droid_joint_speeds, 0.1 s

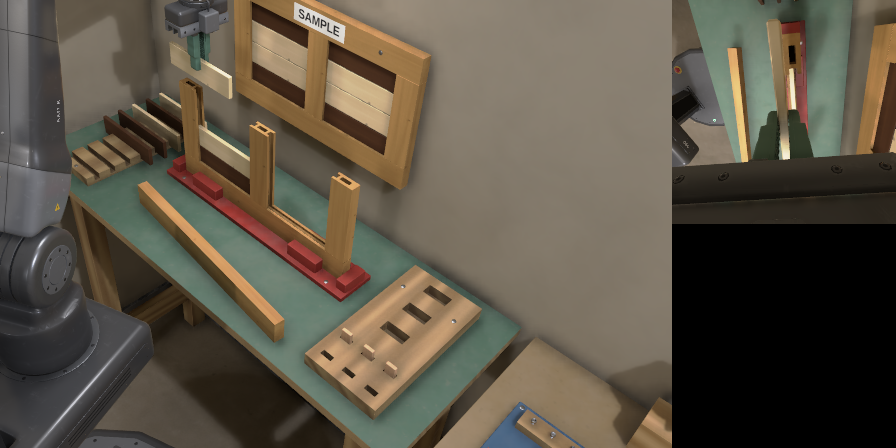R joints -10 30 69 0 81 -61, 582 23 321, 0 0 -100, 94 -33 0, 9. Torso joints 471. Base. Camera -413 -644 973, 70 25 -66, 40 -91 8

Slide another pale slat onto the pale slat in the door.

[0.34, 0.03, 0.13, 0.00, -0.16, -0.34, 1.00, 0.000, 0.000, 0.000, 0.00]
